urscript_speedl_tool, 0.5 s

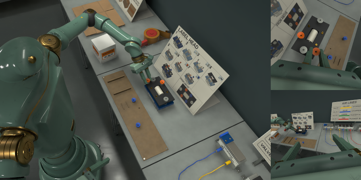R -51 738 211, 66 41 63, 71 -5 -71, 110. L 65 1018 796, 37 83 -43, -76 1 -65, 22. Base. Camera 2000, 0 81 58, 100 0 0

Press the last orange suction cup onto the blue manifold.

speedl(in_tool([0.000, 0.000, 0.000, 0.00, 0.00, 0.00]), a=5) # right
rq_move(0) # right
speedl(in_tool([0.047, 0.000, 0.040, 0.00, 0.00, 0.00]), a=5) # left
rq_move(254) # left
set_base([0.000, 0.000, 0.000])
